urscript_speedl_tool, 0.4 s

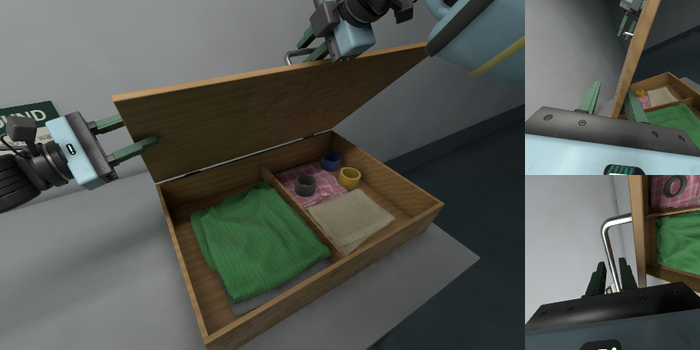R 83 114 491, -38 64 67, 32 77 -55, 24. L -208 211 377, 80 -10 59, 52 62 -59, 43. Base. Head 0 40. Camera 605, 0 64 77, 100 0 0

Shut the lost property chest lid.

speedl(in_tool([-0.001, 0.001, 0.000, 0.00, 0.00, 0.00]), a=5) # right
rq_move(223) # right
speedl(in_tool([0.000, 0.000, 0.000, 0.00, 0.00, 0.00]), a=5) # left
rq_move(158) # left
set_base([0.000, 0.000, 0.000])
set_head([0.00, 0.00])
